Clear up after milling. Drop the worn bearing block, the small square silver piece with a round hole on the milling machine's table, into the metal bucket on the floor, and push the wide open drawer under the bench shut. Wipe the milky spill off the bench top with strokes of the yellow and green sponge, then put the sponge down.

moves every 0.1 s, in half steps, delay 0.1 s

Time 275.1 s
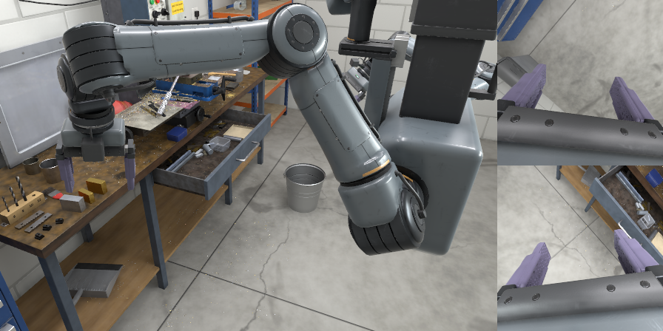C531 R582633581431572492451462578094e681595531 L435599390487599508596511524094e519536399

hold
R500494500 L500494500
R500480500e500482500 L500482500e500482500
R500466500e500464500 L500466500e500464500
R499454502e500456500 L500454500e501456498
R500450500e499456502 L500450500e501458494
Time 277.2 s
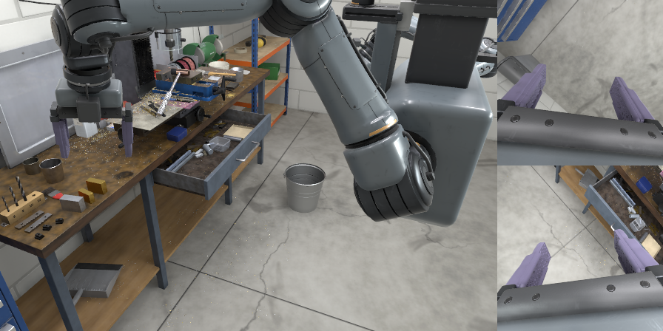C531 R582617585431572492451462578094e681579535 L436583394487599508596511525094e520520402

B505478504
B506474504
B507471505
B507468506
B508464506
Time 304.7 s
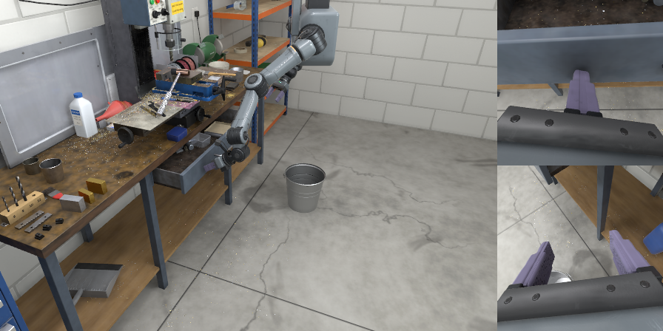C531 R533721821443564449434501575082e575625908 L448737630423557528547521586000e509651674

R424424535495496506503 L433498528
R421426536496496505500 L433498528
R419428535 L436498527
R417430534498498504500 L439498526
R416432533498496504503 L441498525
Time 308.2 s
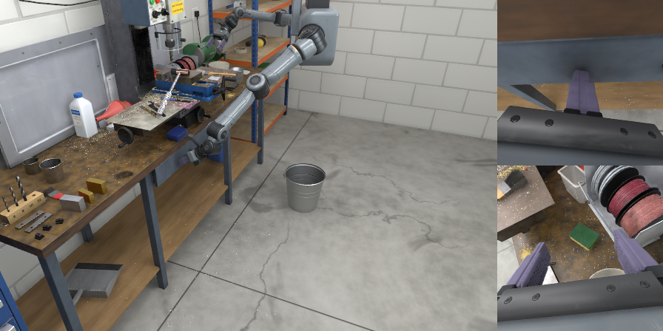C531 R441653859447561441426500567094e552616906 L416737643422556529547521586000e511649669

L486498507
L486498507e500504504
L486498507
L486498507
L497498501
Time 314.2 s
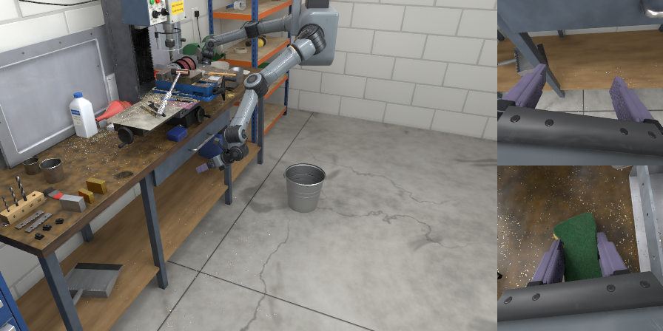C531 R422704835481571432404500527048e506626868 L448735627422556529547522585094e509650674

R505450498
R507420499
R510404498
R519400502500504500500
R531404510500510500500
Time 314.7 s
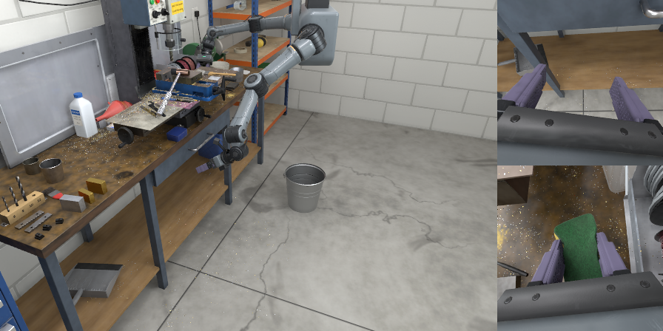C531 R424686834481571432404500527048e511620877 L448735627422556529547522585094e509650674

R550422526498518499500
R567442541498526499500
R578466550500532500500
R583484555500534500500
R583494557498534499500
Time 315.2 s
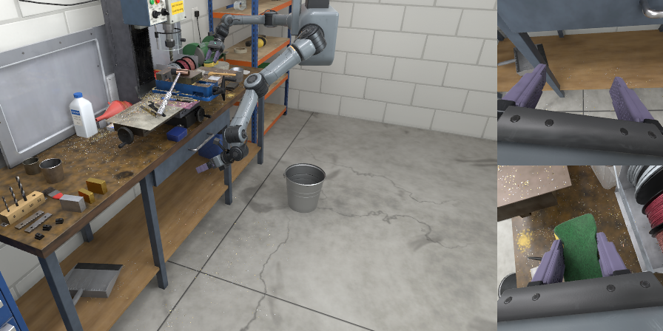C531 R440669844465571439413500550048e535616899 L448735627422556529547522585094e509650674

R580496560497534501500
R574498564499534502500
R570502567500536500500
R561506571500536500500
R554508577498536499500
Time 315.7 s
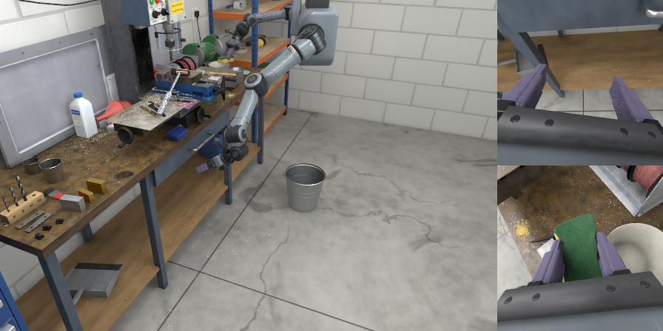C531 R462669862446571455435499576048e569607910 L448735627422556529547522585094e509650674

R547512582498536499500e577468497
R540516588500534500500e567476494
R534516591500536500500
R531520592500536500500
R529526593500536500500
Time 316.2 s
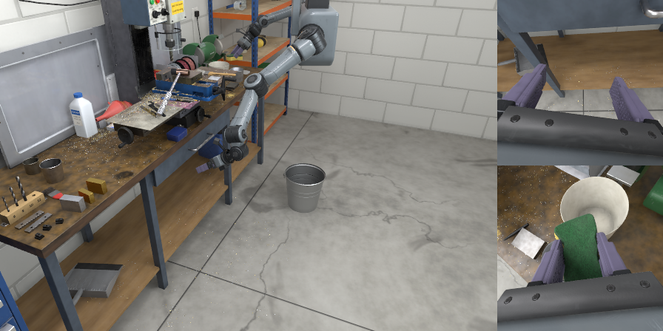C531 R473672886434571475466500594048e589598909 L448735627422556529547522585094e509651674

R525532592500536500500
R517550581502532501500
R507572565502526501500
R493588534500516500500
R483592508
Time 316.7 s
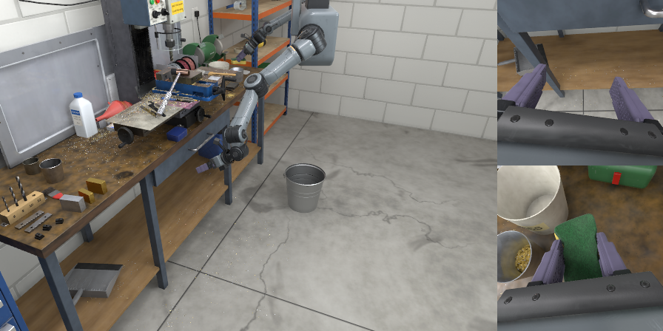C531 R478687908429571496494500600048e592596909 L448735627422556529547522585094e509651674

R481578498
R488560497
R495544497
R498532499
R500518500
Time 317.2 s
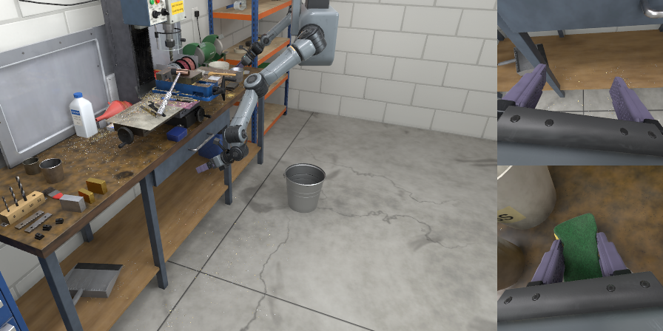C531 R474704908429570496495500600048e581604910 L448735627422556529547522585094e509651674

R503512499
hold
hold
R525506499
R551506500
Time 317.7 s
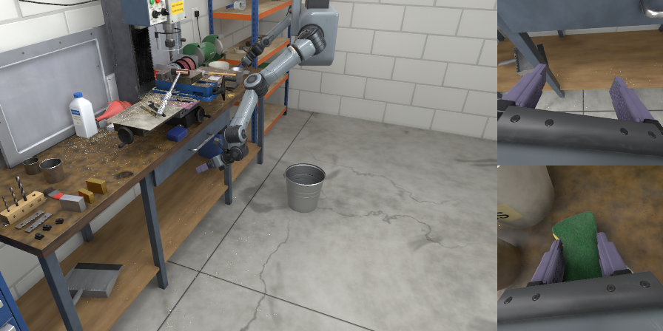C531 R475705908429570496495500600048e580605911 L447735627422556529547522585094e509651674

R570508502e541482497
R581508503e545478495
R583508502
R581508503
R569508517
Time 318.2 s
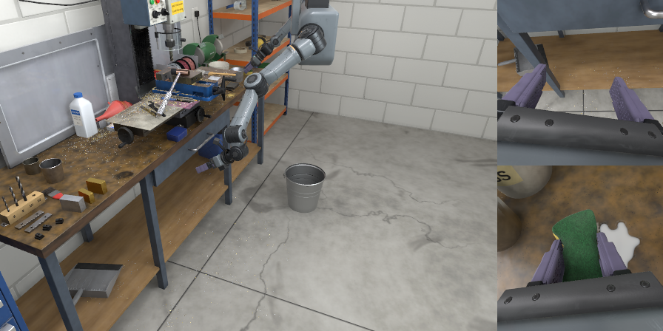C531 R493705909428570497495500600048e590599909 L447735627422556529547522585094e509650674

R549508532
R503506530
R459506521
R433504510
R422504501
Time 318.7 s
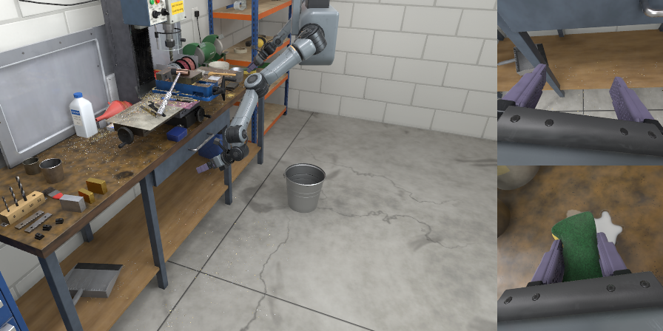C531 R494706915429570496495500600048e591597909 L448735627422556529547522585094e509650674

R420504495
R426504498
R444504515
R469504532
R514504531
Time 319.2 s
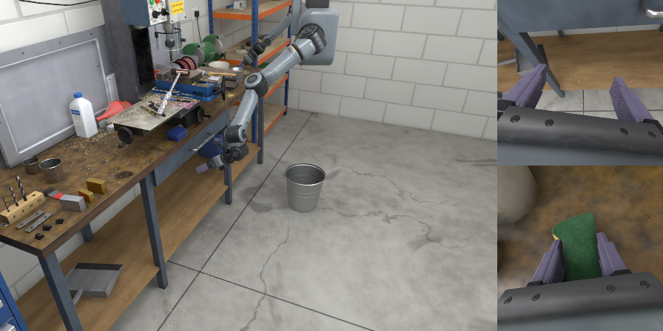C531 R477706917429570496495500600048e581604910 L448735627422556529547522585094e509650674

R555504519
R576506512
R583506506e547476494
R582506504e544474492
R574506507e535476492
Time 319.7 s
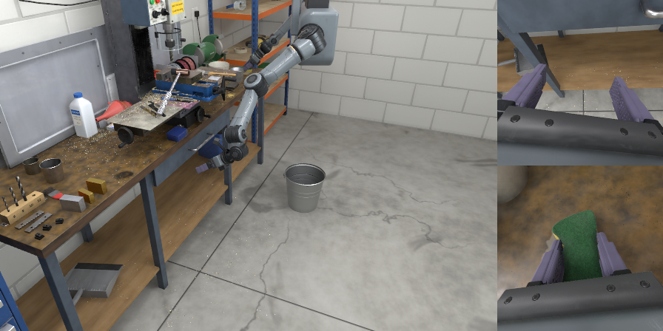C531 R491705922428570497495500600048e588600910 L447735627422556529547522585094e509650674

R544506523
R509506537
R470506530
R441504512
R425504500
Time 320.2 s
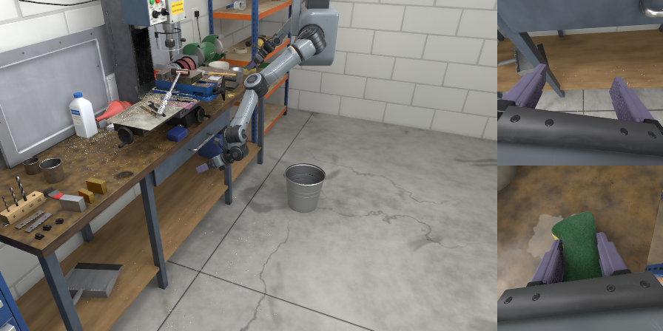C531 R494706928429570496495500600048e590598909 L448735627422556529547522585094e509651674

R419504493
R421500494
R426494498
R443478508
R458464518
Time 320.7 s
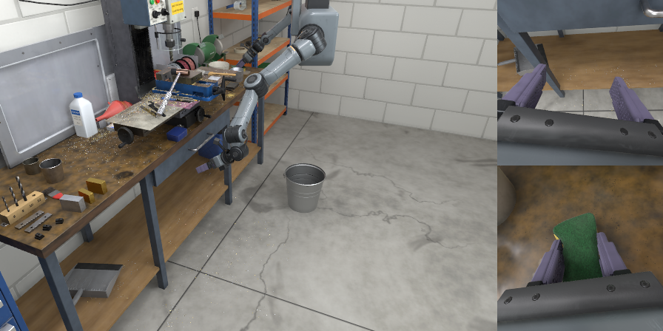C531 R475705928429571496495500600048e579606911 L448735627422556529547522585094e509651674

R470476526
R477504525
R482522518
R488526512
R494516508
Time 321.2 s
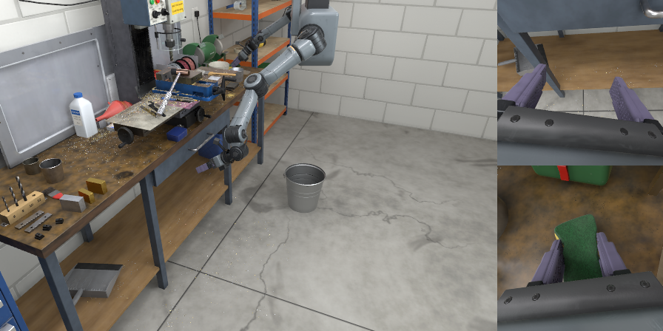C531 R468704934429571496495500600048e574609910 L448735627422556529547522585094e509651674

hold
hold
hold
R500500500
hold
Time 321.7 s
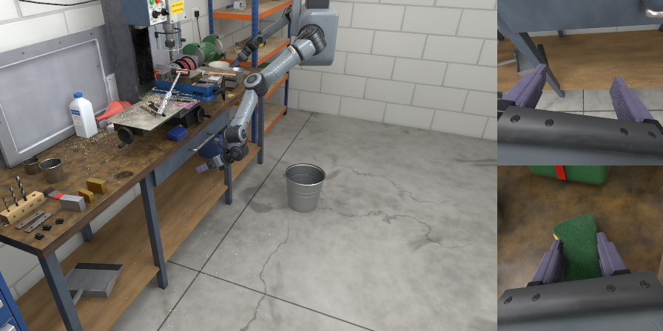C531 R467705934429570496495500600048e572610910 L448735627422556529547522585094e509651674

hold
hold
R500500500500500500540
hold
hold
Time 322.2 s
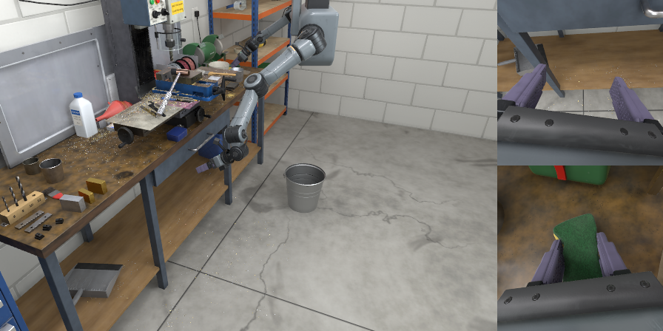C531 R467704934429570496495500600048e573610910 L448735627422556529547522585094e509651674

R500502500
hold
hold
hold
hold
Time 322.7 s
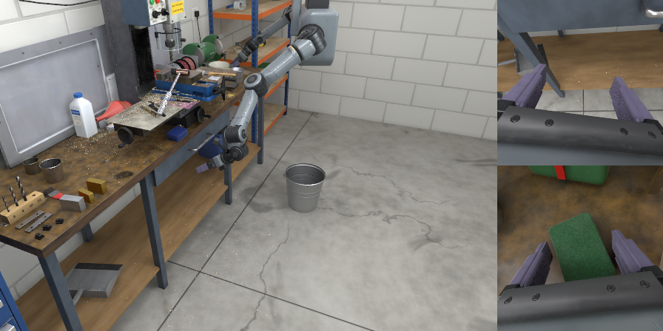C531 R467705934429571496495500600088e572610910 L448735627422556529547522585094e509651674

R502492501
R504476500
R511454501500502500504
R521434499
R531422495501500503506
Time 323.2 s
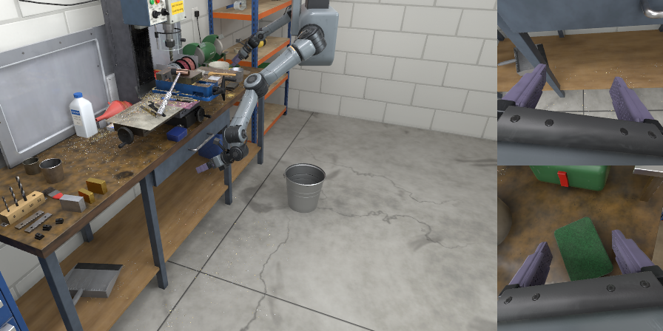C531 R469697934429570497496500600088e576607911 L448735627422556529547522585094e509651674

R546424487500498504500
R560436480499500506500
R570446474498500508500
R574456471498498508500e580460476
R571462472500498509500e577468472
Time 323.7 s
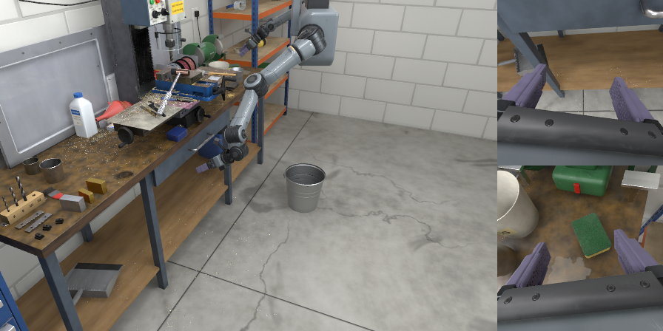C531 R485679929425567497496500600094e595594908 L448735627422556529547522585094e509651674

R560468476500500509500
R544476481499500506500
R526484488498500504500
R511494496
hold
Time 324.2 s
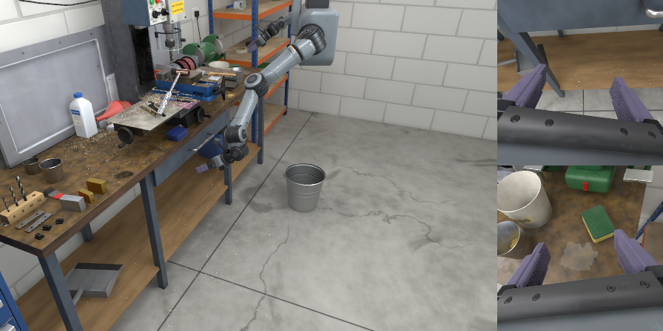C531 R497672924422562497496500600094e611586901 L448735627422556529547522585094e509650674

R500500500
hold
hold
hold
hold
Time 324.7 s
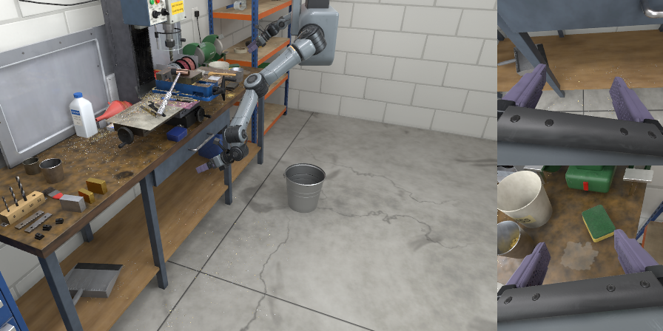C531 R498672924422562497496500600094e611586901 L448735627422556529547522585094e509650674

hold
hold
hold
hold
hold
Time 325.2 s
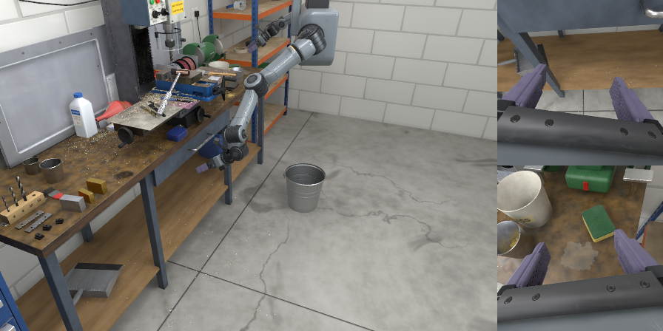C531 R498672924422562497496500600094e611586901 L448735627422556529547522585094e509650674

hold
hold
hold
hold
hold
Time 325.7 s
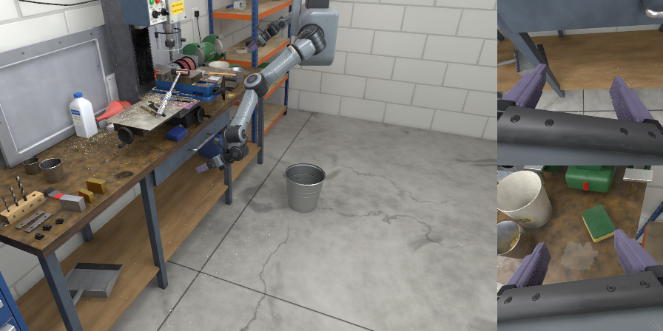C531 R498672924422562497496500600094e611586901 L448735627422556529547522585094e509650674

done
